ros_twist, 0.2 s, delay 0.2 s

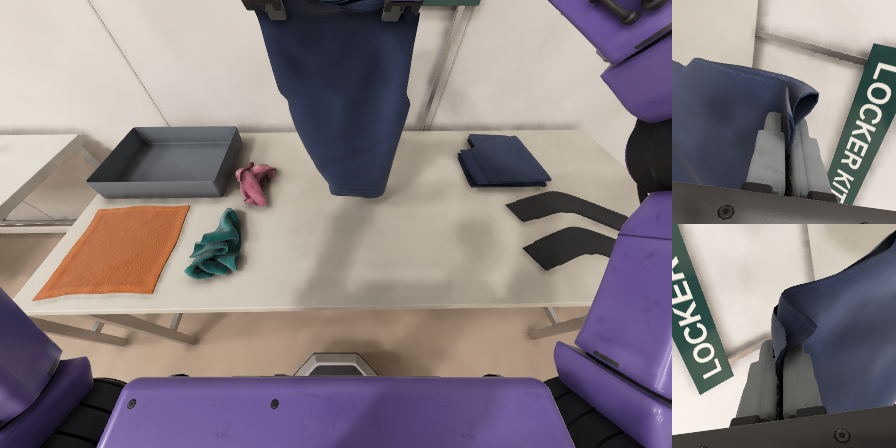R 638 -93 1321, 77 -1 -64, -64 1 -77, 8. L 639 100 1322, 77 -2 -64, 64 -1 77, 8. Base. Head 0 54. Camera 123 0 1419, 58 0 -81, 0 -100 0

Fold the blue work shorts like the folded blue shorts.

right_twist: {linear: {x: 0.067, y: 0.000, z: -0.052}, angular: {x: 0.00, y: 0.15, z: 0.02}}
right_gripper: {position: 0.004}
left_twist: {linear: {x: 0.067, y: -0.001, z: -0.056}, angular: {x: 0.00, y: 0.15, z: 0.04}}
left_gripper: {position: 0.005}
cmd_vel: {linear: {x: 0.000, y: 0.000}, angular: {z: 0.00}}
head: {pan: 0.00, tilt: 0.00}
